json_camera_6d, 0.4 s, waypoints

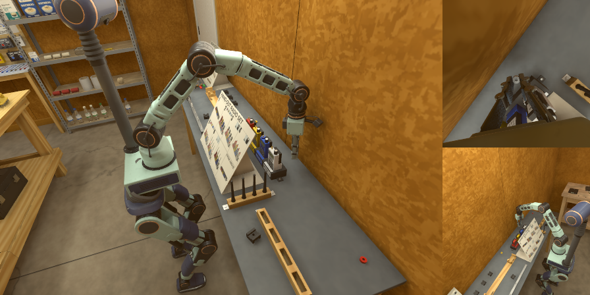R 314 24 980, 16 80 58, -34 60 -73, 17. Base. Camera 1590, -9 -79 -61
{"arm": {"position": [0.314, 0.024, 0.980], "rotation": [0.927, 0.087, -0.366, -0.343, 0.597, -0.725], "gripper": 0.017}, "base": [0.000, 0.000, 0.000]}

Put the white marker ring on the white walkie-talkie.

{"arm": {"position": [0.259, -0.044, 0.935], "rotation": [0.854, 0.198, -0.481, -0.501, 0.560, -0.660], "gripper": 0.000}, "base": [0.000, 0.000, 0.000]}
